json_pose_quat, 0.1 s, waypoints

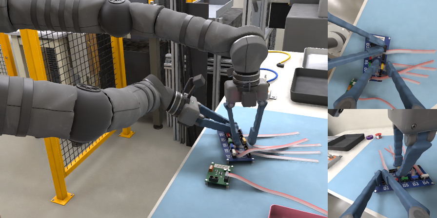R 701 160 29, 89 -2 -46, -2 -100 0, 0. L 721 101 29, 5 0 -100, 100 -2 5, 22. Camera 497 -659 505, 2 90 -44, 100 -4 -3
{"right": {"position": [0.701, 0.160, 0.029], "rotation": [0.006, 0.856, -0.010, 0.517], "gripper": 0.000}, "left": {"position": [0.721, 0.101, 0.029], "rotation": [0.016, 0.715, 0.699, 0.017], "gripper": 0.022}}

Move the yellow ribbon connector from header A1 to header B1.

{"right": {"position": [0.699, 0.156, 0.007], "rotation": [0.007, 0.868, -0.012, 0.497], "gripper": 0.001}, "left": {"position": [0.721, 0.101, 0.026], "rotation": [0.012, 0.715, 0.699, 0.012], "gripper": 0.000}}
